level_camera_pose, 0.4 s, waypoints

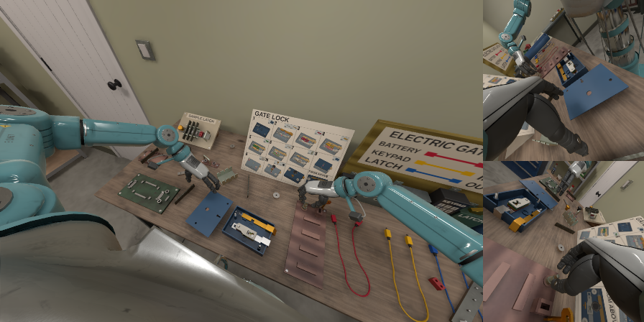R 252 553 287, 0 100 -1, -81 0 59, 22, tips 15 28 125, 21 65 125, 4 65 125. L -154 529 347, 0 100 0, -93 0 37, 96, tips 16 13 123, 22 -106 124, 4 -107 126. Base. Camera 620, 0 75 67, 100 0 0
R563638322500600499419500559022t500500500i500500500m500500500 L462632337500600500407500537096t500500500i500500500m500500500 B500500500

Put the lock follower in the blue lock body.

R563644322500600500420500559022i500499500m500499500
